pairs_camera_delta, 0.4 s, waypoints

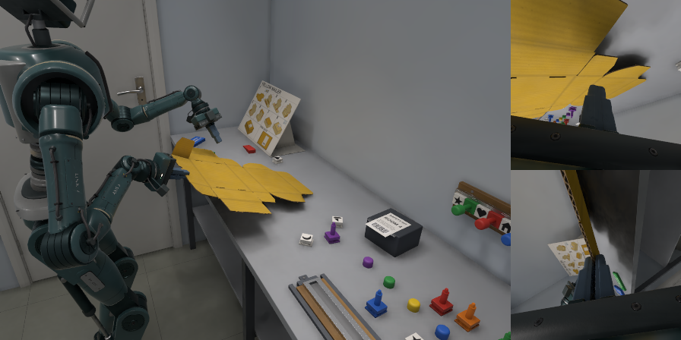R -228 14 1151, 60 7 79, -40 89 22, 2. L -150 -121 1443, 48 88 7, 69 -42 58, 0. Base. Camera 1456, 0 -90 -44

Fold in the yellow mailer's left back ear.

R: position x=+0 y=-7 z=-4 rotation rx=+0.6 ry=+0.5 rz=-0.6 grip=-2 | L: position x=+31 y=+62 z=+61 rotation rx=-12.9 ry=-1.5 rz=+4.5 grip=+1 | base forward=+0 left=+0 turn_left=+0.0
